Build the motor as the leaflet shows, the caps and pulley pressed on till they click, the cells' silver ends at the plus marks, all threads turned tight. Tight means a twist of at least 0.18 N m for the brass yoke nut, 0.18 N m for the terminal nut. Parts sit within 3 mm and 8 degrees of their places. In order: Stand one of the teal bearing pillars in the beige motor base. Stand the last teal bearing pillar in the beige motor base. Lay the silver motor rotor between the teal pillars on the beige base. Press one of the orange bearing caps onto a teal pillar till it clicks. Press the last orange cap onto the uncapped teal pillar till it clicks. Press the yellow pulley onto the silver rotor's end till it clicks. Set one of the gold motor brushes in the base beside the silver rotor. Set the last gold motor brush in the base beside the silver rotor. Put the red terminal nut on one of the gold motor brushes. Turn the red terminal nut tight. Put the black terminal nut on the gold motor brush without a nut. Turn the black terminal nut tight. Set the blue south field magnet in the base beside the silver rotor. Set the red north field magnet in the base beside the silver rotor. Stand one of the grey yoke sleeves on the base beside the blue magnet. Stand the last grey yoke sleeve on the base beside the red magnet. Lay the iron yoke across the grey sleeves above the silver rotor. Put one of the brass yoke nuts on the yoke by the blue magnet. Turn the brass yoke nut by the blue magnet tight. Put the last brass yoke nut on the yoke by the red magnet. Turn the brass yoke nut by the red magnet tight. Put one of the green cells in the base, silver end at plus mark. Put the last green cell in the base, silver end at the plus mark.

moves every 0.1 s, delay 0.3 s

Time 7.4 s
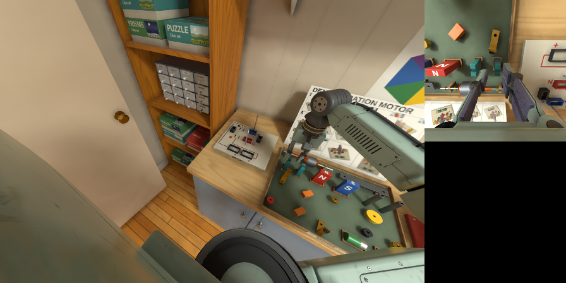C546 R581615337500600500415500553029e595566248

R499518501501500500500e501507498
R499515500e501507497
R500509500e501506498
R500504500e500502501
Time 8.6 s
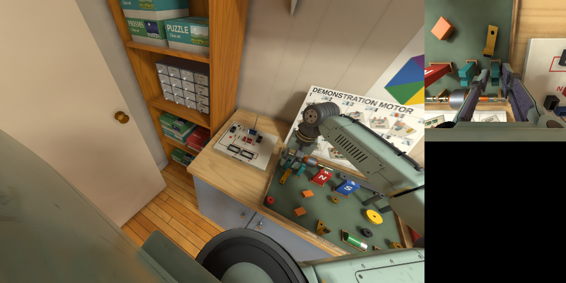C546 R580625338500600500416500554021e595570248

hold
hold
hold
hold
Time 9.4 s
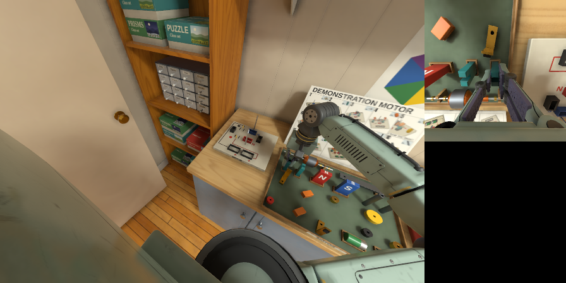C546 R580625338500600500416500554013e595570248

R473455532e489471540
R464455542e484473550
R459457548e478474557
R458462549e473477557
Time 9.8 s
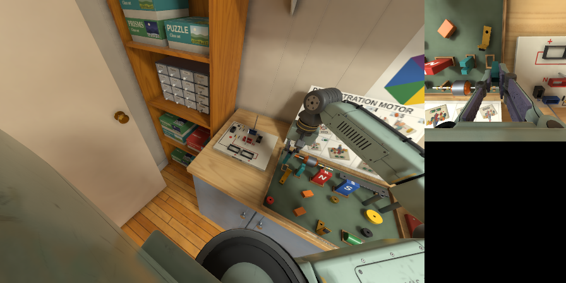C546 R575611344500600500416500554013e593561259

R457475549e471485554
R457490550e469493551
R458503549e467500550
R459512549e465506547
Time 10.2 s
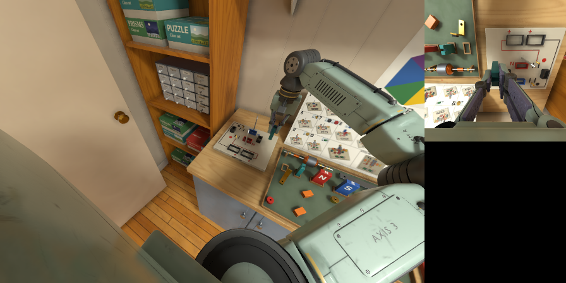C546 R558593365500600500416500554013e582552284

R460525548501499500500e465513544
R462538546e465519541
R472544534e476522527
R482542522e486521516
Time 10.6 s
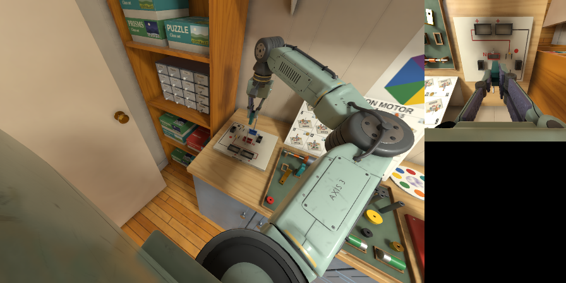C546 R540595386500600499416500554013e566553306

R492530511
R498517503
R501508500
hold
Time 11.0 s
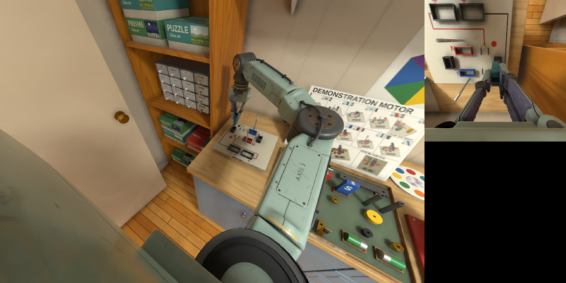C546 R529612400500600500415500553013e558562315

hold
hold
hold
hold
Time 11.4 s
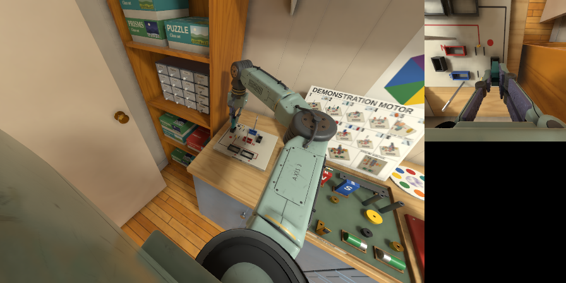C546 R529615400500600500415500553013e559563315

hold
R500501499
R500503498
hold
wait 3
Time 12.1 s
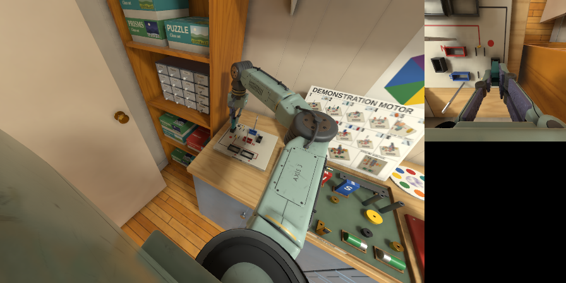C546 R529616399500600500415500553013e559563314

R499501500
R499502500
R500504500
R500505500
R500505500
R500506500
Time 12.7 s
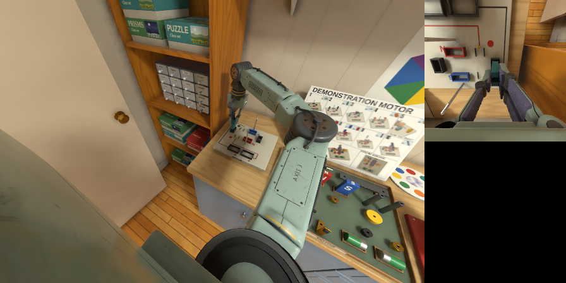C546 R529617399500600500415500553013e559564315

R500506500
R500506500
R500505500
R500505500
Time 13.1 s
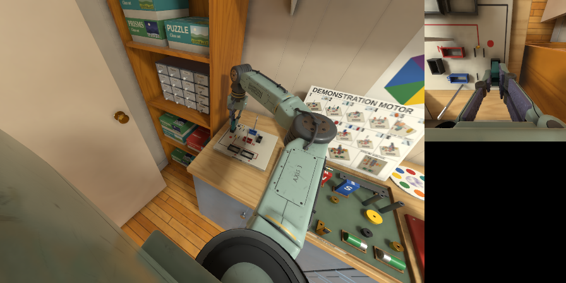C546 R529619399500600500415500553013e560565315

R500505500
R500504500
hold
hold
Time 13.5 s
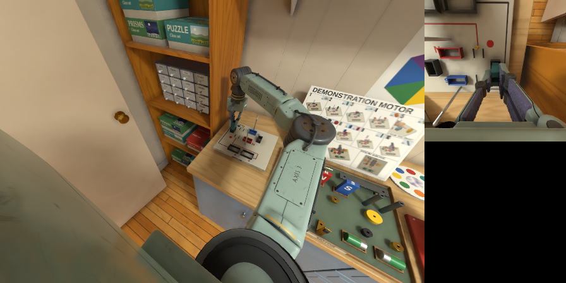C546 R529621399500600500415500553013e560566315

R500501500500500500510
R500501500500500500508
hold
hold
hold
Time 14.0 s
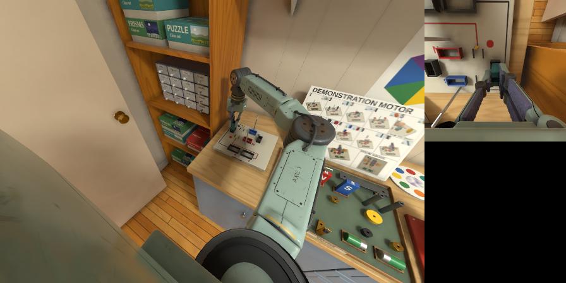C546 R529622399500600500415500553015e560567315

hold
R500492500
R500482499
R503469496e500482496
R509461490e505477491
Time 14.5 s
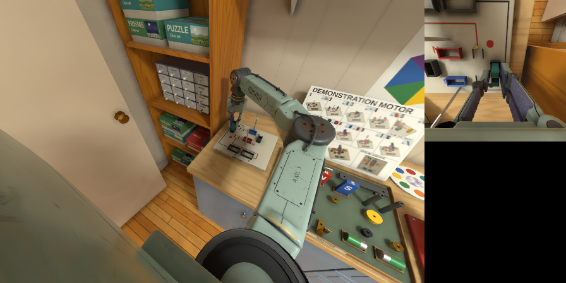C546 R529622399500600500415500553021e560566315

R522461478e519479478
R534469466500501500504e531484468
R541483458e538491459
R544494454499500500506e539497454
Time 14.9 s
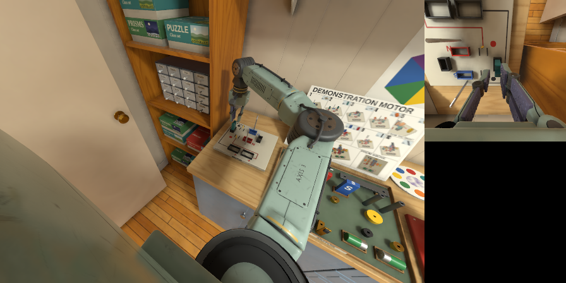C546 R533605394500600501415500553021e564558310

R545502452e537501450
R546505451e534504448
R546508452e530507446
R545513453e525509448
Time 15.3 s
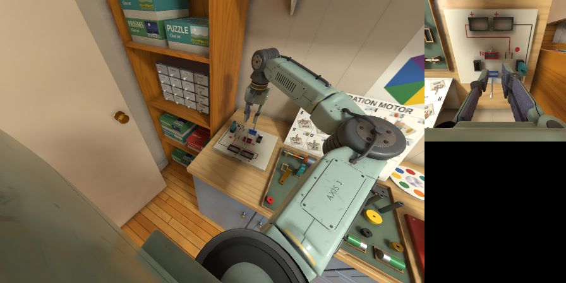C546 R549601377501600501416500554027e580555290

R545517453e521511448
R546520452499501501503e518514446
R546520452e514515445
R542518455e509513450
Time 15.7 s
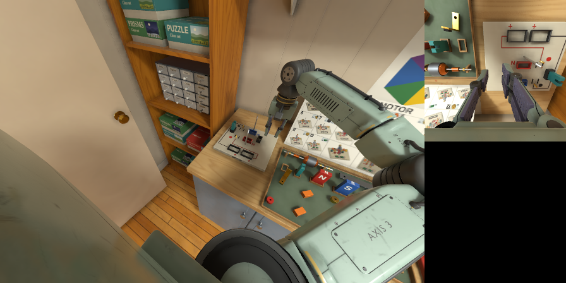C546 R568605356500600501416500554027e591559266

R536516462e505510459
R526512472
R514507486
R506503495
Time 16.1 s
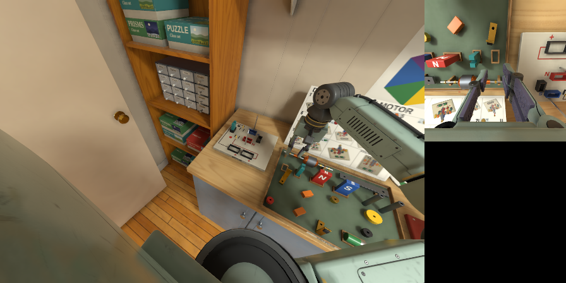C546 R588614334499600501416499554030e595565244

R501501499
hold
hold
hold
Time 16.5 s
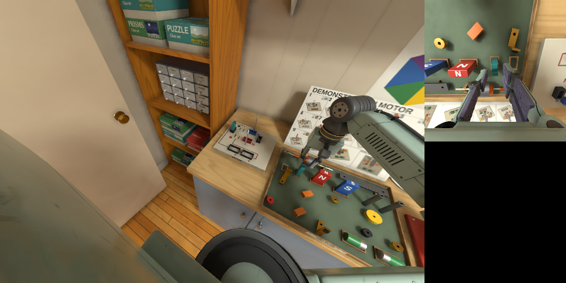C546 R592616330499600500416499554030e595566240

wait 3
R500502500
R500504500
R500509500
R500513501
R500515501
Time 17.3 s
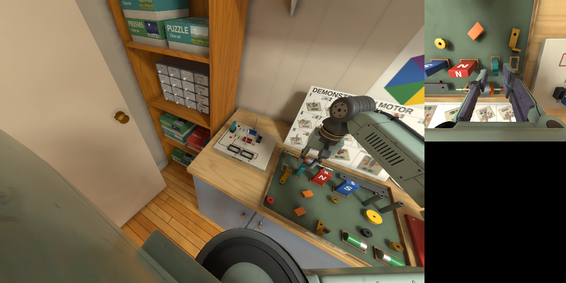C546 R592617330500600500416500554030e595567240

R499516500
R499514499
R500509500
hold
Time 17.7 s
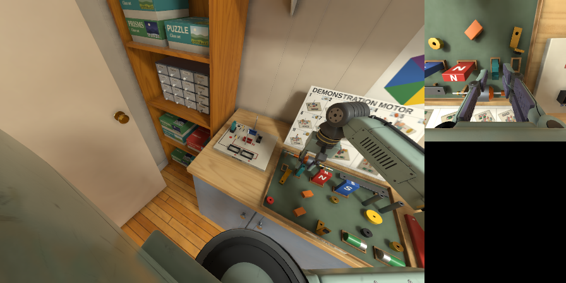C546 R592622330500600500416500554030e595570240

R500501500
R500500500500499500476e500497498
hold
hold
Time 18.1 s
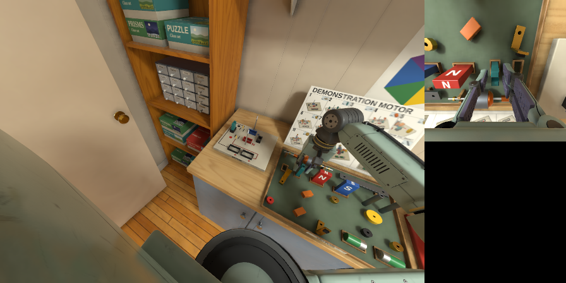C546 R592626330500600500416500554030e595572240

hold
hold
hold
hold
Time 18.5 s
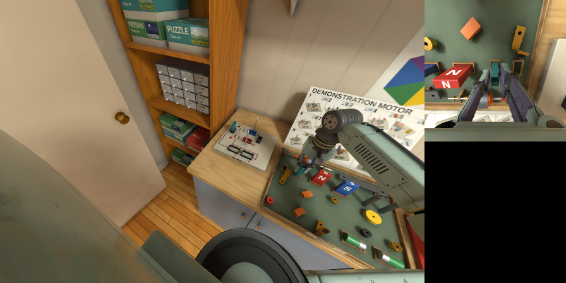C546 R592626330500600500416500554014e595572240

hold
hold
hold
R500492500
